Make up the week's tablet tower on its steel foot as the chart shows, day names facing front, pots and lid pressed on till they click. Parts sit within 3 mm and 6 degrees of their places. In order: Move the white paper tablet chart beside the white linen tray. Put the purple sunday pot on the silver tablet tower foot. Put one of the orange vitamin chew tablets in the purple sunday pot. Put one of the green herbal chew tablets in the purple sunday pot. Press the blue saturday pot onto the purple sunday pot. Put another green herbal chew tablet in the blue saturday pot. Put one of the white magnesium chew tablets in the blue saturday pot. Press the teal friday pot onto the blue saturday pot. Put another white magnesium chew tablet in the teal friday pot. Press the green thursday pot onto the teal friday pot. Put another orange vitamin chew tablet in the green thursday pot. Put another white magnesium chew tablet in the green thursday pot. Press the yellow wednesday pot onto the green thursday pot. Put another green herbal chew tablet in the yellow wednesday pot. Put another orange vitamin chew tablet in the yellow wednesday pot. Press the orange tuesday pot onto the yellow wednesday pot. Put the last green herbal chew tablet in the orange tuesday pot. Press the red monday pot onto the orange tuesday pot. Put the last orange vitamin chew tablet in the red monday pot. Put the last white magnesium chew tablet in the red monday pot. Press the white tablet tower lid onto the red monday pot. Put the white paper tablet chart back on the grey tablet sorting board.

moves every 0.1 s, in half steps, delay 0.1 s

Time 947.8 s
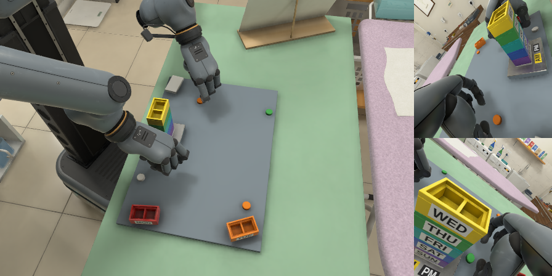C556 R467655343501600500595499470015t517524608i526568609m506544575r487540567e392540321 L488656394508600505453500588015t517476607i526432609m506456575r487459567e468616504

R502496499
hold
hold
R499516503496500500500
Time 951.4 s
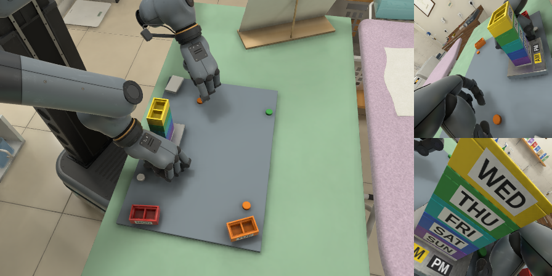C556 R467666343498600491595499470014t517525607i526568609m506544575r487540567e399549322 L488656394508600505453500588015t517476607i526432609m506456575r487459567e468616504

hold
R497492499507500500500
R499476498512500500500
R501452497512498497500
R499438498510498497500
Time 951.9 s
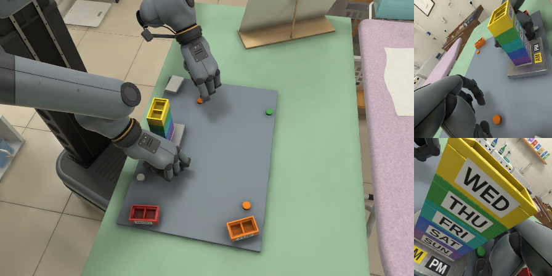C556 R467664343498600495595501470015t517524608i526568609m506544575r487540567e397547321 L488656394508600505453500588015t517476607i526432609m506456575r487459567e468616504

R500444500506500499500e481454504
R501464502e491466505
R501482502e498484504
Re498494501
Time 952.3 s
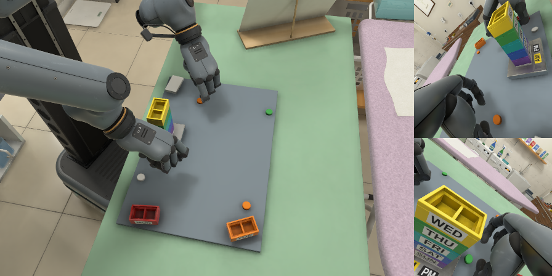C556 R467653343499600500596501471015t517524608i526568609m506544575r487540567e393538321 L488656394508600505453500588015t517476607i526432609m506456575r487459567e468616504

hold
hold
R500518500496500500500
R500536500491500501500
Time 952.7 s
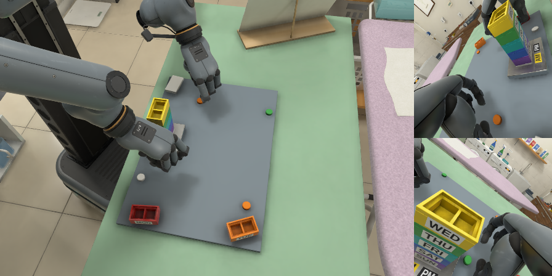C556 R467653343499600500596501471015t517524608i526568609m506544575r487540567e393537321 L488656394508600505453500588015t517476607i526432609m506456575r487459567e468616504

R500550500489500502500
R500554500489500502500
R500544500
R498528501496500500500
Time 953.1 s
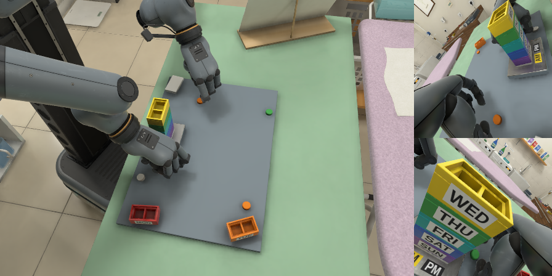C556 R467662343498600493596500471015t517524608i526568609m506544575r487540567e397545321 L488656394508600505453500588015t517476607i526432609m506456575r487459567e468616504

R498518501
R500514500
R500510500
R498510501
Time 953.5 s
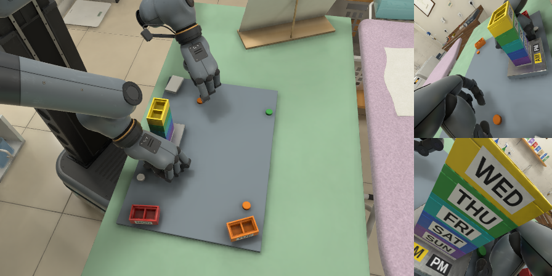C556 R467666343498600491596499471014t517525607i526568609m506544575r487540567e399549322 L488656394508600505453500588015t517476607i526432609m506456575r487459567e468616504

hold
hold
R497494499504500500500
R499476498511500498500e485474497
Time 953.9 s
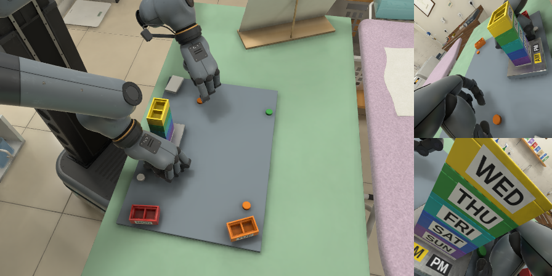C556 R467667343498600491596499471014t517525607i526568608m506544575r487540567e399549321 L488656394508600505453500588015t517476607i526432609m506456575r487459567e468616504

R501452497512500497500
R500438500511500498500
R498444501506500499500
R500462500
